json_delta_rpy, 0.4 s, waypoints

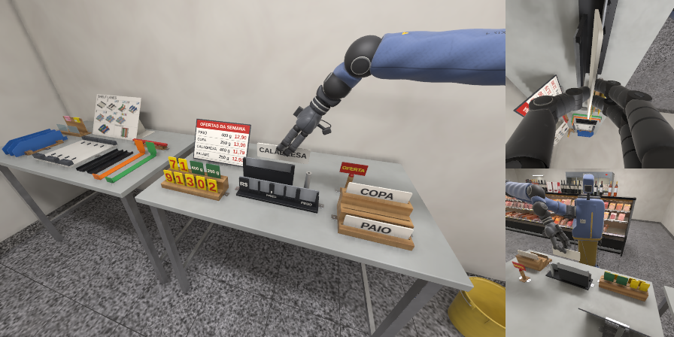R 804 -93 1095, 19 49 -85, -96 28 -6, 0, tips 0 -9 175, 15 12 177, -15 12 178. Base. Head 2 32. Camera 146 -3 1413, 85 3 -53, 4 -100 0

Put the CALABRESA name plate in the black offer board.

{"arm": {"position": {"x": 36.4, "y": 44.4, "z": -17.8}, "rotation": {"roll": 0.5, "pitch": 1.1, "yaw": 1.0}, "thumb": {"thumb_x": 0.0, "thumb_y": 12.8, "thumb_z": -5.5}, "index": {"index_x": 0.0, "index_y": -12.8, "index_z": -5.8}, "middle": {"middle_x": 0.0, "middle_y": -13.5, "middle_z": -5.8}}, "head": {"pan": -0.9, "tilt": 0.2}}
